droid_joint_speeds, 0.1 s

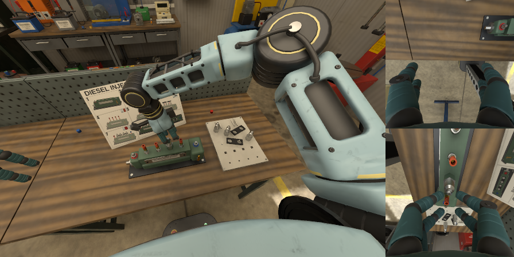R joints 117 1 -116 88 115 -81 69, 427 4 190, 3 -24 -97, 99 12 0, 21, tips 19 -18 131, 19 19 131, -19 18 131, -19 -18 131. L joints 119 97 -90 124 -75 116 -59, 315 398 305, 0 0 -100, 0 -100 0, 112, tips 19 66 131, 19 -66 131, -19 -66 131, -19 66 131. Torso joints 782. Base. Head -13 52. Camera 127 -14 596, 60 -14 -78, -22 -98 0

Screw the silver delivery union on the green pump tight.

[-0.08, 0.27, 0.18, 0.39, -0.58, 0.24, -1.76, 0.81, 0.000, 0.000, 0.000, 0.000, 0.000, 0.000, 0.000, 0.000, 0.000, 0.000, 0.000, 0.000, 0.00, 0.00, 0.00, 0.00, 0.00, 0.00, 0.00, 0.00, 0.000, 0.000, 0.000, 0.000, 0.000, 0.000, 0.000, 0.000, 0.000, 0.000, 0.000, 0.000, 0.000, 0.000, 0.000, 0.00, 0.00, 0.00]
